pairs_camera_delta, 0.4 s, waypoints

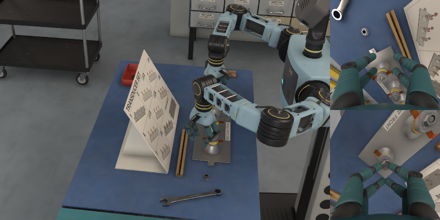R 198 -75 1953, -2 82 58, -79 34 -51, 12, tips 19 -13 131, 19 15 131, -19 7 128, -19 -7 128. L 129 100 1696, -2 81 58, -82 -34 46, 36, tips 18 26 131, 19 -26 131, -19 -26 131, -19 26 131. Base. Camera 1164, 2 -82 -58

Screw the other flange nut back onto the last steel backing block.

R: position x=+0 y=+0 z=+0 grip=-12 thumb thumb_x=+0 thumb_y=+7 thumb_z=-3 index index_x=+0 index_y=-11 index_z=-4 middle middle_x=+0 middle_y=-2 middle_z=-1 ring ring_x=+0 ring_y=+2 ring_z=-1 | L: position x=+5 y=+54 z=-34 rotation rx=+0.8 ry=-46.9 rz=-33.2 grip=-1 index index_x=+0 index_y=+0 index_z=+0 middle middle_x=+0 middle_y=+0 middle_z=+0 ring ring_x=+0 ring_y=+1 ring_z=-1 | base forward=+0 left=+0 turn_left=+0.0
